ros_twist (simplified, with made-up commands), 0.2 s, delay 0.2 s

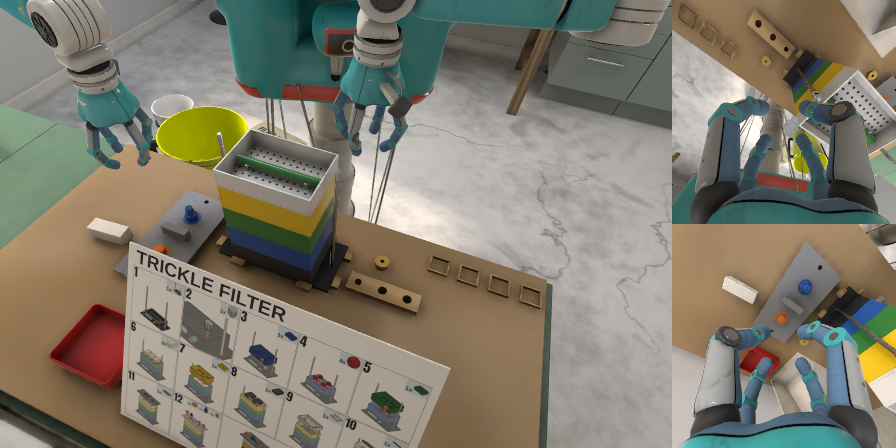R 337 -347 251, 1 1 -100, 51 86 1, 44, tips 0 -29 123, 29 0 123, 0 28 123, -29 0 123. L 370 45 329, 1 0 -100, 89 -46 1, 47, tips 0 30 123, 30 0 123, 0 -30 123, -29 0 123. Base. Camera 860 -15 702, -65 3 -76, -1 100 5

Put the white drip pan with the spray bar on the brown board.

right_twist: {linear: {x: -0.001, y: -0.027, z: 0.138}, angular: {x: 0.04, y: 0.00, z: -1.01}}
right_gripper: {position: 0.044}
right_thumb: {thumb_x: 0.000, thumb_y: 0.000, thumb_z: 0.000}
right_index: {index_x: 0.000, index_y: 0.000, index_z: 0.000}
right_middle: {middle_x: 0.000, middle_y: 0.000, middle_z: 0.000}
right_ring: {ring_x: 0.000, ring_y: 0.000, ring_z: 0.000}
left_twist: {linear: {x: -0.018, y: -0.225, z: -0.008}, angular: {x: 0.00, y: 0.00, z: 0.00}}
left_gripper: {position: 0.046}
left_thumb: {thumb_x: 0.000, thumb_y: 0.000, thumb_z: 0.000}
left_index: {index_x: 0.000, index_y: 0.000, index_z: 0.000}
left_middle: {middle_x: 0.000, middle_y: 0.000, middle_z: 0.000}
left_ring: {ring_x: 0.000, ring_y: 0.000, ring_z: 0.000}
cmd_vel: {linear: {x: 0.000, y: 0.000}, angular: {z: 0.00}}
